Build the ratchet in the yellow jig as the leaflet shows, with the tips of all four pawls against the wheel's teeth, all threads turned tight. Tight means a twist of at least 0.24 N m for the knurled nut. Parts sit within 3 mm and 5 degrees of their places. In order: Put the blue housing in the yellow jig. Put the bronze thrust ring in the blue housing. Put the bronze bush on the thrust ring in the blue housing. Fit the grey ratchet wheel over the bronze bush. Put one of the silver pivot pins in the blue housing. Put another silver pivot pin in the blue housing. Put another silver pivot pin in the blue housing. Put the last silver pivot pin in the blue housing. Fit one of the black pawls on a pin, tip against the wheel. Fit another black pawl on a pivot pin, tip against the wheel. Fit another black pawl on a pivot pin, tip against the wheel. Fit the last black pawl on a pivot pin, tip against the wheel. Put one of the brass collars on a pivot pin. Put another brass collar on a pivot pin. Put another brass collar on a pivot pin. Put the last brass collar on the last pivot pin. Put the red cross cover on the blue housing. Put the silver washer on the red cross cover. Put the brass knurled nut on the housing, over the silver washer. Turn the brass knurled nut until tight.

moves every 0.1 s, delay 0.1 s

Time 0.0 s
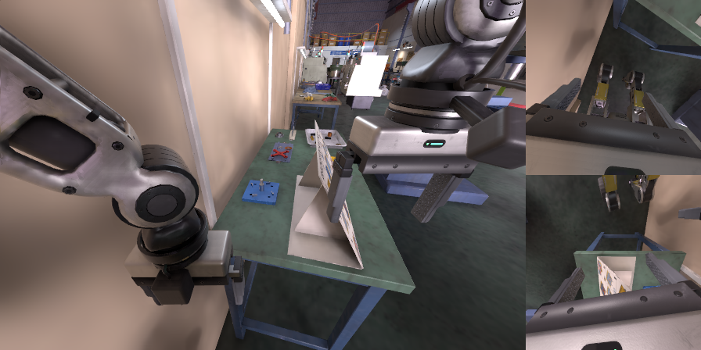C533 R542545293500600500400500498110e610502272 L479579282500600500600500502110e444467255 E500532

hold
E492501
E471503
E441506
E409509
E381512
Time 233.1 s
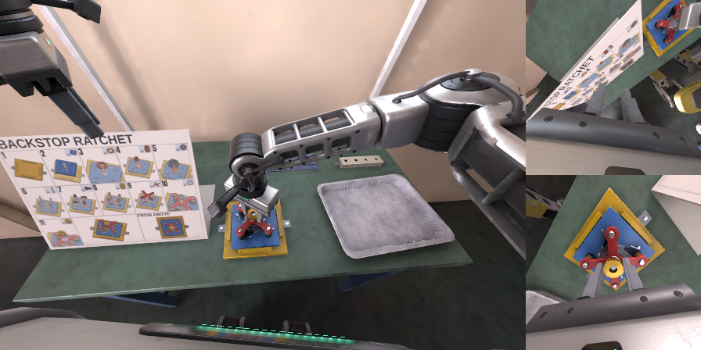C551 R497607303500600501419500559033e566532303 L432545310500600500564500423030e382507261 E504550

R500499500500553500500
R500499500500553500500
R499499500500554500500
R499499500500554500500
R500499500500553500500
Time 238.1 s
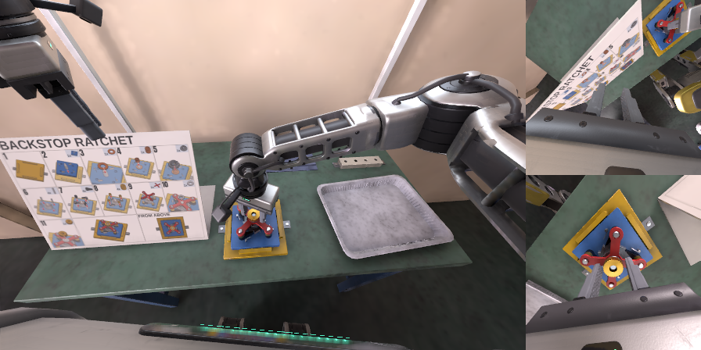C551 R497606303500600500404500528042e566531303 L432545310500600500564500423030e382508261 E504550

R499499500500447500500
R500502499500447500500
R500500500500447500500
R500500500500447500500
R500500500500458500500
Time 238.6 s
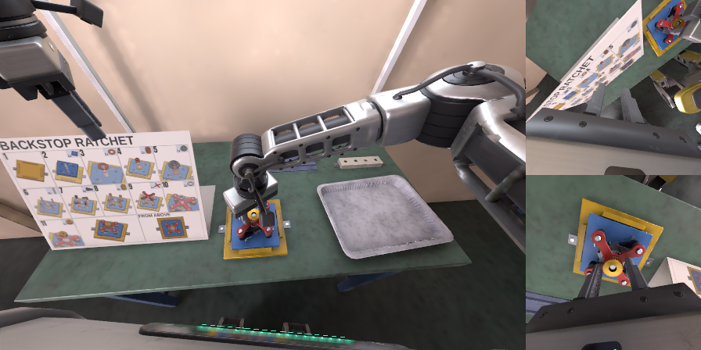C551 R497607303500600500425500434042e566530303 L432546310500600500564500423030e382508261 E504550

R500500500500480500500
R500500500500495500500
hold
R500500500500500500460
R500500500500500500460
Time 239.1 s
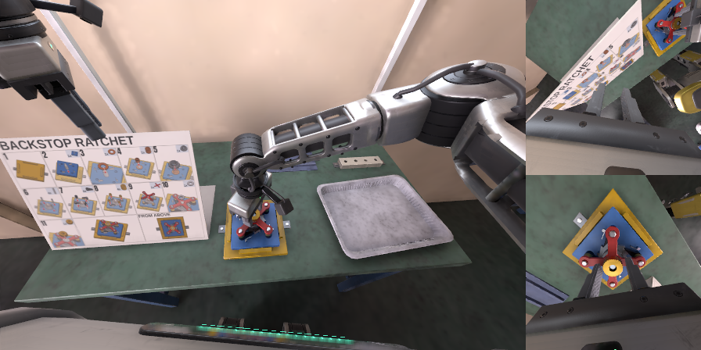C551 R497607303499600500455500411042e565530303 L432546310500600500564500423030e382508261 E504550

R500500500500500500467
hold
R500500500500512500500
R500500500500534500500
R500500500500549500500
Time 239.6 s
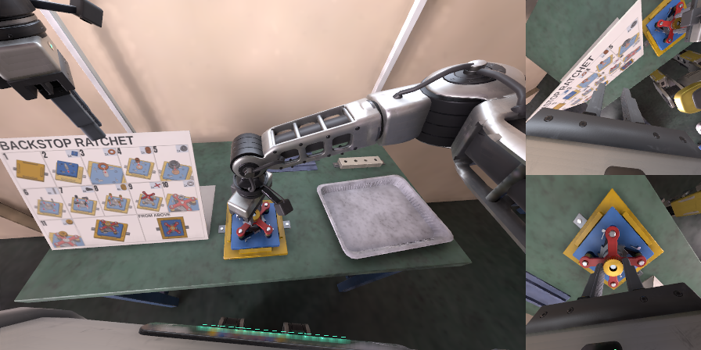C551 R497607303499600500449500414033e565530303 L432546310500600500564500423030e382508261 E504550

R500500499500553500500
R500499499500553500500
R500499499500553500500
R500499499500554500500
R500499499500554500500
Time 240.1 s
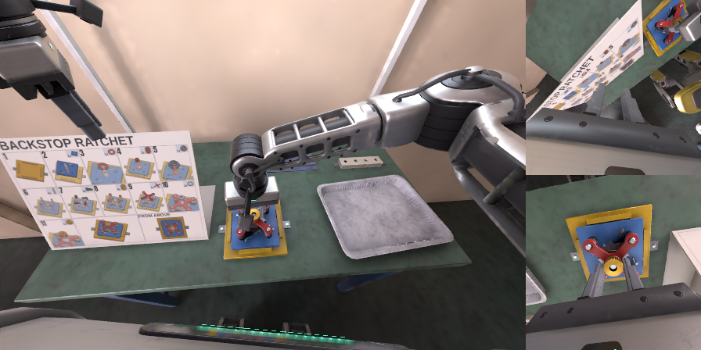C551 R497608303500600501400500493033e566532303 L432546310500600500564500423030e382508261 E504550

R499499499500553500500
R499499499500553500500
R499499499500554500500
R499499499500554500500
R499499499500553501500e501500500
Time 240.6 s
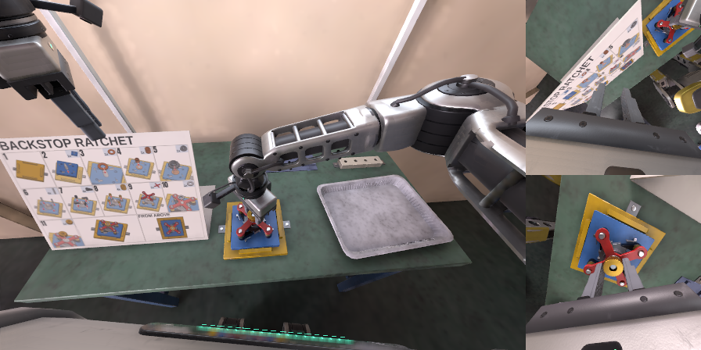C551 R497608303501600501441500581033e566534303 L432546310500600500564500423030e382508261 E504550

R499499500500553501500
R499499500500554500500
R499499500500554500500
R499499500500553500500
R499499500500553500500
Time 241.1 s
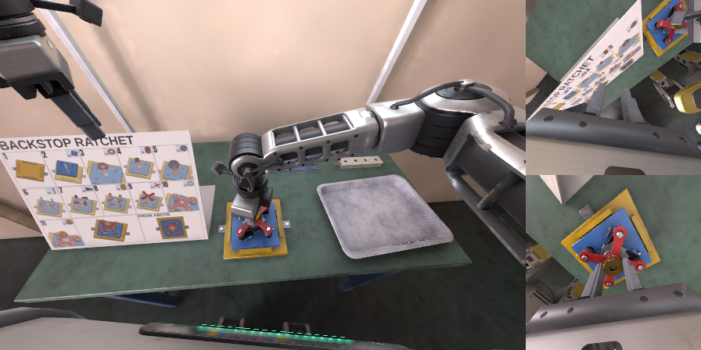C551 R497608303501600500536500593033e566535303 L432546310500600500564500423030e382508261 E504550

R499499500500554500500
R499499500501554500500
R499499500501554500500
R499499500500554500500
R499499500500553500500
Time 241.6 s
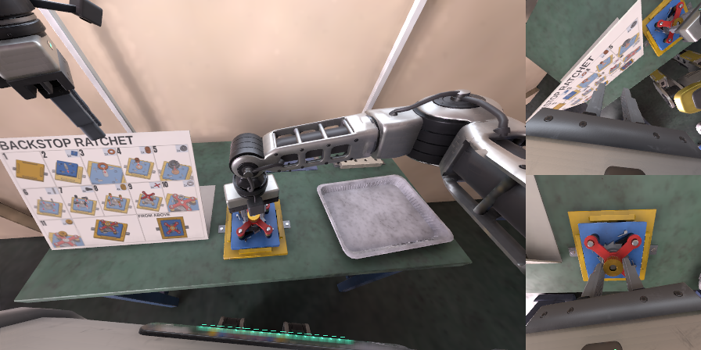C551 R497608303500600499598500519033e567538302 L432546310500600500564500423030e382508261 E504550

R499498501500553500500
R500498500500554500500
R500498500500554500500e500501500
R500498500500541500500
R500498500500520500500
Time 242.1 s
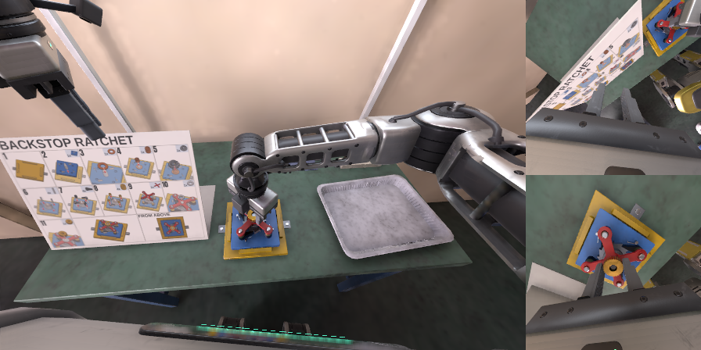C551 R497607303500600499568500427033e568541302 L432546310500600500564500423030e382508261 E504550

hold
hold
R500498500500500500510
R500498500500500500509
hold
